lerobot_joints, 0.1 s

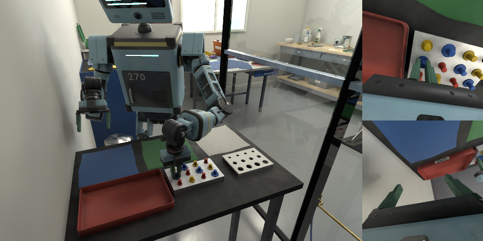R joints 28 13 -22 137 13 -102 14, 432 -141 192, 63 22 -75, -34 94 -1, 110. L joints 58 29 -47 84 49 -99 66, 509 234 45, -1 0 -100, -50 86 1, 12. Torso joints 490. Base. Camera 1164 374 629, -88 -15 -45, -17 99 -2
{"right_j1.pos": 28.5, "right_j2.pos": 13.2, "right_j3.pos": -21.8, "right_j4.pos": 136.6, "right_j5.pos": 13.3, "right_j6.pos": -102.0, "right_j7.pos": 13.7, "right_grip.pos": 100, "left_j1.pos": 57.7, "left_j2.pos": 29.4, "left_j3.pos": -47.0, "left_j4.pos": 84.1, "left_j5.pos": 49.3, "left_j6.pos": -98.8, "left_j7.pos": 66.2, "left_grip.pos": 11, "t1.pos": 490.0, "forward.pos": 0.0, "left.pos": 0.0, "turn_left.pos": 0.0}

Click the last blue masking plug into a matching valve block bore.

{"right_j1.pos": 28.4, "right_j2.pos": 13.2, "right_j3.pos": -21.8, "right_j4.pos": 136.5, "right_j5.pos": 13.3, "right_j6.pos": -101.9, "right_j7.pos": 13.7, "right_grip.pos": 100, "left_j1.pos": 57.7, "left_j2.pos": 29.4, "left_j3.pos": -47.0, "left_j4.pos": 84.1, "left_j5.pos": 49.3, "left_j6.pos": -98.8, "left_j7.pos": 66.2, "left_grip.pos": 22, "t1.pos": 490.1, "forward.pos": 0.0, "left.pos": 0.0, "turn_left.pos": 0.0}
